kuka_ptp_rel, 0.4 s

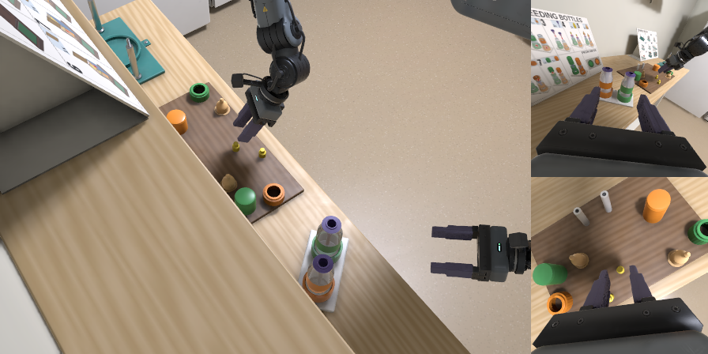R joints 3 82 -71 118 5 -57 -56, 260 -469 83, 37 -37 -85, -71 -71 0, 36. L joints 30 53 -87 104 8 17 -142, 378 44 181, 33 -92 -21, -94 -34 0, 66. Torso joints 679. Base. Camera 977 -1 1197, -47 -27 -84, -50 86 1

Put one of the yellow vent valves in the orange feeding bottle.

R: PTP_REL {A1 0.33, A2 -2.02, A3 0.29, A4 -3.59, A5 -0.63, A6 1.68, A7 -0.23}
